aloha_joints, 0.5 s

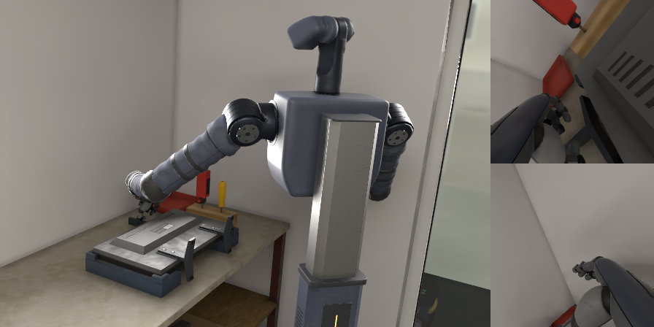R joints 32 18 -21 141 28 -76 79, 472 -22 505, 31 86 -40, 93 -20 30, 96, tips 15 -12 123, 21 106 124, 4 106 125, -13 107 122, -28 104 102. L joints 24 44 -23 61 78 -41 -67, 596 440 45, 23 17 -96, -75 66 -6, 19, tips 17 -24 106, 17 -71 108, 6 -44 74, -10 -40 66, -21 -39 60. Torso joints 786. Base. Camera -1271 589 794, 93 -26 -27, -25 -97 7
[0.415, 0.760, -0.409, 1.063, 1.360, -0.717, -1.164, 0.19, 0.017, -0.024, 0.106, 0.017, -0.071, 0.108, 0.006, -0.044, 0.074, -0.010, -0.040, 0.066, -0.021, -0.039, 0.060, 0.564, 0.309, -0.366, 2.459, 0.480, -1.319, 1.370, 1.00, 0.015, -0.012, 0.123, 0.021, 0.106, 0.124, 0.004, 0.106, 0.125, -0.013, 0.107, 0.122, -0.028, 0.104, 0.102, 0.786, 0.000, 0.000, 0.000]

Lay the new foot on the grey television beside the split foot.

[0.467, 0.686, -0.397, 0.889, 1.415, -0.705, -1.330, 0.20, 0.017, -0.023, 0.107, 0.017, -0.071, 0.108, 0.006, -0.044, 0.074, -0.010, -0.040, 0.067, -0.021, -0.039, 0.060, 0.564, 0.309, -0.366, 2.458, 0.480, -1.318, 1.370, 1.00, 0.015, -0.012, 0.123, 0.021, 0.106, 0.124, 0.004, 0.106, 0.125, -0.013, 0.107, 0.122, -0.028, 0.104, 0.102, 0.786, 0.000, 0.000, 0.000]
